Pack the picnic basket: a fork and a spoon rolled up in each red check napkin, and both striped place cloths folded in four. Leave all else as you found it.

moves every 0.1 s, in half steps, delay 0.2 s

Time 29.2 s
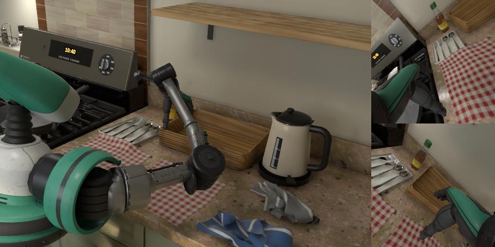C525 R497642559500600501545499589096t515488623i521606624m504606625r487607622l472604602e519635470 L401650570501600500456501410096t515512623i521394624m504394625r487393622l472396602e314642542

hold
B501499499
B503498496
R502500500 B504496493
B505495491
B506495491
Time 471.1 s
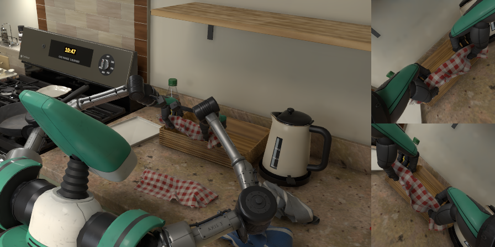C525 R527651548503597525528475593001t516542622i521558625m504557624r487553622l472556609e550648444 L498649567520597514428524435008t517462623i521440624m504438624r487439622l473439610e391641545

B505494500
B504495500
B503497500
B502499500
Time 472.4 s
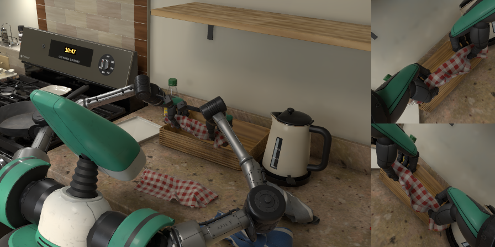C525 R532651550503597525528475593001t516542622i521558625m504557624r487553622l472556609e555648445 L503649568520597514428524435008t517462623i521440624m504438624r487439622l473439610e396641546

R518502529513500491500 L519502531513500491500
R524504538516500490500 L526504538516500490500
R529504543518500490500t500505499i500494498 L529504543518500488500
R532504546520500488500t500507498m500498499 L532504546520500488500
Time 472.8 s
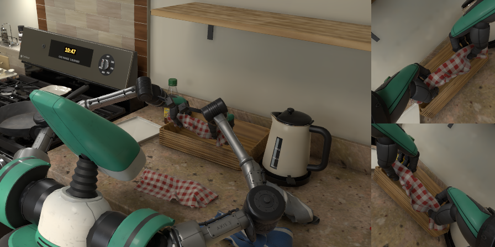C525 R534651554507595530527469591001t516542622i521558625m504557624r487553622l472555609e555649445 L505649572523595519429530437008t517462623i521440624m504438624r487439622l473439610e397643546

R532504548520502488500t500509497i499493497 L530504547520500488500
R530504547520502488500t500511496i499491497m500497499r500499500l500499500 L530506547520500488500e511510502
R530506547520500488500t501513495i499490497m500496499 L530506547520502488500
R532506546520500490500i500489496 L532506546518502488500
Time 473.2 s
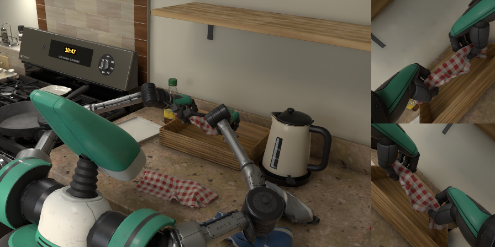C525 R542652564515590542525455586000t517542622i521558625m504556624r487553622l472555609e554652448 L513650582531590532432544442008t517462623i521440624m504438624r487439622l473439610e399646547

R532508548518500490500t501513494 L532510546516500489500
R530514549514500491500m500495498l501499500 L532514548514500489500
R530518549513500491500 L530520549513500491500
R530524549511500492500t500513495 L530524549509500492500
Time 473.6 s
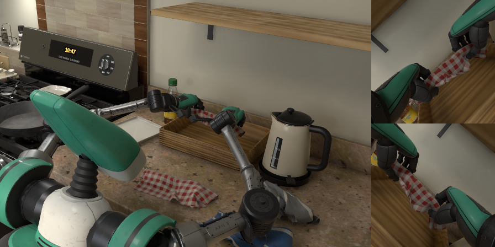C525 R549653575522582553521443579000t517543622i521559626m504556625r487552622l472555609e553655451 L520651593538582543435557449008t517462623i521440624m504438624r487439622l473439610e403649547

R530526549509500494500 L530526549507500493500t501485494e536514497
R530526549507502494500 L530528549507500494500
R530526549507502494500i499488496r500499500 L530528547507500494500
R528530545507500494500 L527532543505500495500
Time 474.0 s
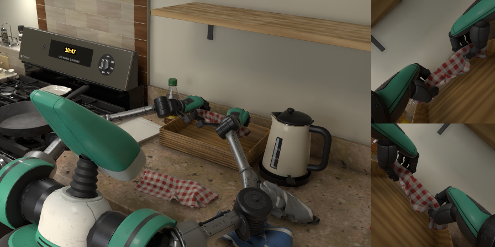C525 R556658585526577559518436575000t517543622i522559626m504555625r487552622l473554609e550659457 L527657604543577548438563453008t517462623i521440624m504438624r487439622l473439610e410653547

R525534540 L525536540505500495500
R519536531504500497500t500514494 L518536529
R513532522 L512534520501498496500
R506524511502500498500 L506526511
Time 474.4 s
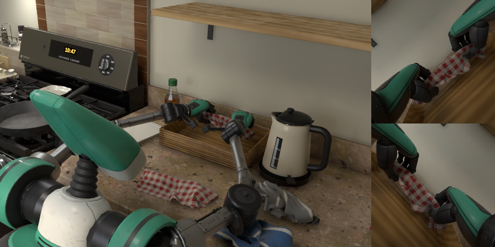C525 R562664595529574561516433573000t517543622i522559626m504555625r487551622l473554609e545661464 L533663613545574550440567456008t517462623i521440624m504438624r487440622l473439610e419657545

R503518504t500508497i499491497m501497499 L503518505
Rt499503499i499493498m500499499 L500506502502500500500
R500500500
L500498498
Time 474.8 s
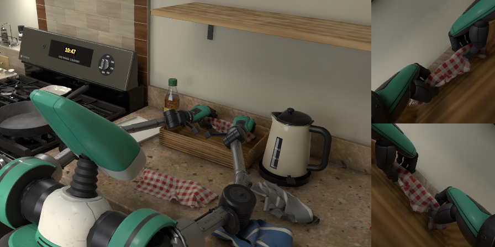C525 R564670598530573562515432572000t517543622i522559626m504556625r487551622l473554609e542663467 L535670617546573551442568455008t517462623i521440624m504438624r487440622l473439610e423661544

hold
hold
hold
L500496498
